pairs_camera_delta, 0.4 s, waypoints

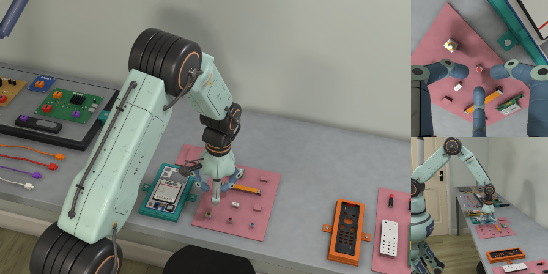R 23 144 1573, -5 78 63, 0 -63 78, 32, tips 0 -24 133, 21 12 133, -21 12 132. Base. Camera 1989, 4 -77 -63

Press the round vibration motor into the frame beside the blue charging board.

position x=+0 y=+5 z=+4 rotation rx=+0.3 ry=+0.0 rz=-0.3 grip=-9 thumb thumb_x=+0 thumb_y=+6 thumb_z=+0 index index_x=-4 index_y=-3 index_z=+0 middle middle_x=+4 middle_y=-2 middle_z=+1
